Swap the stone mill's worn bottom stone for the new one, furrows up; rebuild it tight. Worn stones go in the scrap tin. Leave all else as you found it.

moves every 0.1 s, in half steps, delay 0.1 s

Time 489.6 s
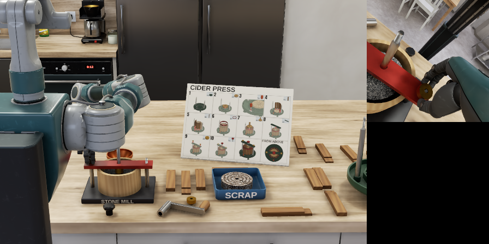C521 R422692663501600498490498400026t515527625i524567626m506568625r490540566l478539560e469625625

R497498493500620500500t503525491i498487496m500490496l501500497
R495498492501620498500t503526491i497485496m499488496r500500497l500500497e616492462
R492500493501618498500t504527490r500500497e612488453
R492500493500618500500t504527491i498486496r500500497l500500498e598480453
R492500493500612500500t504524492i499489496m500492497r500500497l501501498e582468456
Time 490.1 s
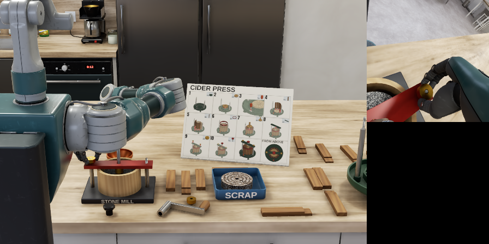C521 R423693663499600499409499459023t514527624i523565625m506565624r491540561l479540555e496622616

R493502496501606498500t503521493i499491497m500494498l501501498e560454461
R493502496501586498500t504518495i498494498m500496498r500501497l500501498e533446476
R494502494500564500500t504516496i498495499m500497499l500500498
R493502496500548500500t505515496i499496499l500501498
R493502496501542498500t505516496i499495499r499501499
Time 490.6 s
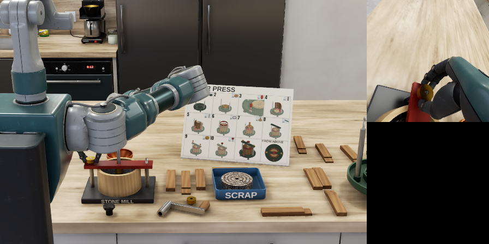C521 R422692663498600500404498529023t513526624i523564625m506565624r491541558l479541553e504612610

R493504496502540497500t506517496m500496499l500501499
R495504497502540497500t506521494i499493498m500494498r499501499e435402515
R497502498500536496500r500501499e431412515
R498502496499528497500r500502499
R496504495501522498500
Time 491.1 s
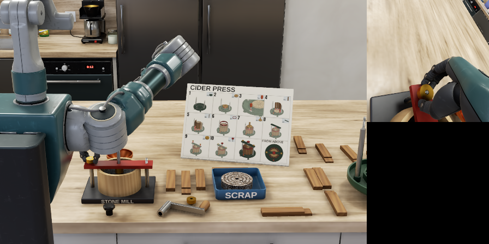C521 R422692662498600500420498560023t513526624i524564625m506565624r490542556l478542551e494592612

R496504495501522498500
R497502498501524498500
R495502497502522497500t507521494i499492498
R494502499502522497500t506522494m500493498
R494502499502522497500
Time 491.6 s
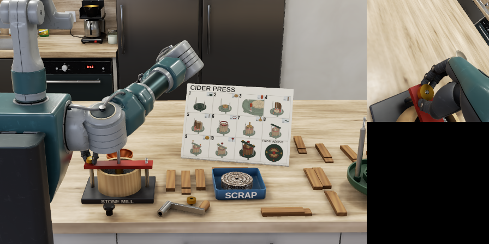C521 R422692662497600500434498575023t514527624i524564625m506566624r490543556l478542551e499597611

R496502500501522498500t506521494
R496502500501522498500
R494502499500546496500t506518495i499493498m500494498
R496502500500582496500t506517495m500495498e478536522
R496502500502610497500t506516495
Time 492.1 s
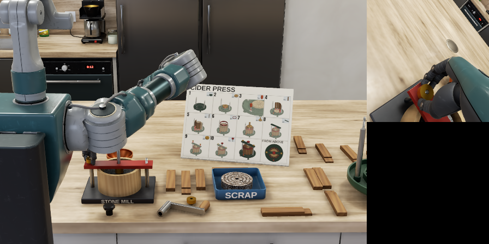C521 R422692662498600500455499589023t514527624i524565625m505566625r490543556l478542551e501604611

R496502500503618495500t505515496i499494498m500495499
R496500500503620495500t504517495i498492498
R496500500501620494500t504520494i498490497m500492498
R497500501500620496500t504521493m500491497e401524537
R497500501500620496500
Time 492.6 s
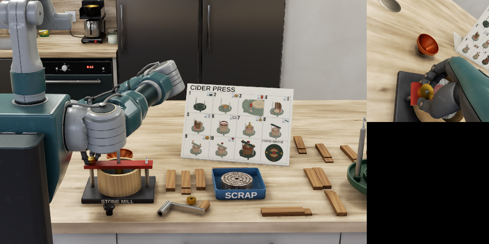C521 R422692662499600502550499586023t516528624i524565625m505567625r490543556l478542551e484613621

R496498500501620494500t503520494e414536523
R496498500500620496500
R496498500500600496500e438528510
R497498498499568497500e460506504
R497498498499544497500t503518494m500492497e467490504
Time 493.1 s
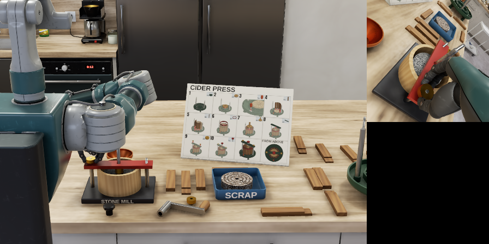C521 R422693662501600501600499504022t516529624i524565625m505567625r490543556l478542551e466621626

R497498498499536497500e473490503
R497498498501536498500t502517495i499490498e475490504
R496498495500536500500
R496498495500534500500t501518494i498489497
R498498496498522499500
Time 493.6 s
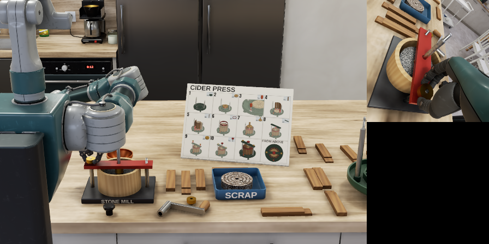C521 R421693662502600500595498469022t517529624i524566626m506567625r490543556l478542551e460619626

Rt500516495i498490497e457434498
R498498496i498491497m500493497
hold
R498498496500500500500i498490497m500492497
Rt501519494i498489497m500491497
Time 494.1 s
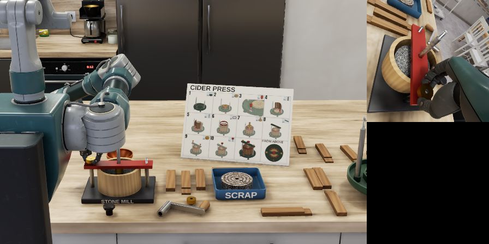C521 R421693662502600500592498460023t516529624i524566626m506567625r490543556l478542551e454610626

Rt502521493i498488497m500490497
Rt501516495i499491497m500492497
Rt500505499i500497499m500497499
Rt500499500i500501500m500501500
Rt500499500i500501500m500501500
Rt500498500i499502500m500502500
Rt500498500i499502500m500502500
Rt499494500i499506500m500506500r500499501l500499501
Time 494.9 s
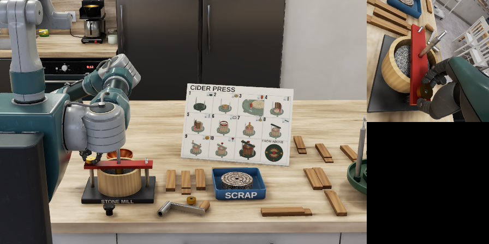C521 R421693662502600500592498460028t516526624i524569626m506569625r490543556l478542551e454610626

Rt499492500i500509500m500507500r500499502l501497503
Ri500507500m500505500r500498506l500498505
Ri500503500r500499504
Rr500497504l500500502
Ri500499500r500498503l501500502
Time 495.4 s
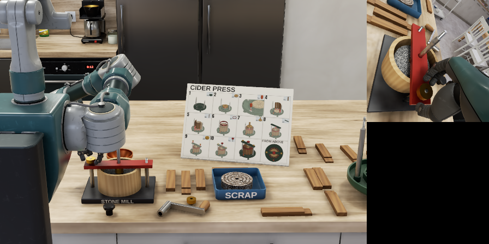C521 R421693662502600500592498460043t515518624i523577626m506576625r490541561l478539556e454610626

Rr500499503
Rr500500502
Rr500500502l500500502
Rr500500502
Rl500500502
R499496497r500501501
R499480497
R498458499
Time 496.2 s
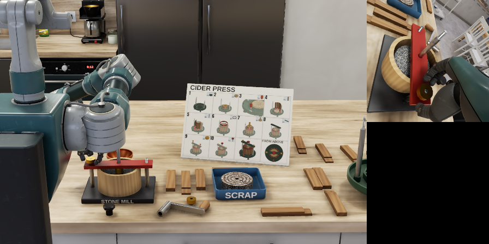C521 R421692662502600500592498460043t515518624i523576626m506576625r490540566l479539559e454610626

R497428498500494500500e507454492
R499406497500486500500e512438488
R508392495500480500500e524430484
R521396492500478500500e537434480
R552420487500476500500e561438476
